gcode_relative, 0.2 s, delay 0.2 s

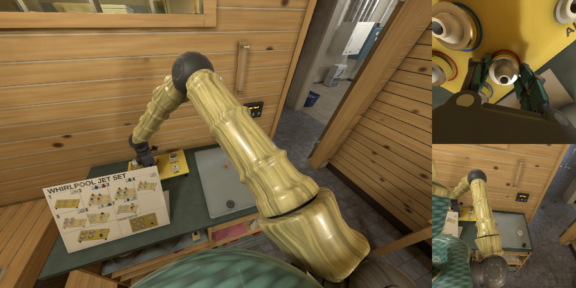R 787 120 80, 0 1 -100, -91 -41 0, 56. Base. Head -22 40. Camera 129 -32 754, 71 -28 -64, -37 -93 0

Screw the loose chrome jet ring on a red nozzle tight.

G91 G1 X0.5 Y0.2 Z-0.3 A0.0 B-0.1 C-21.3 S49.6
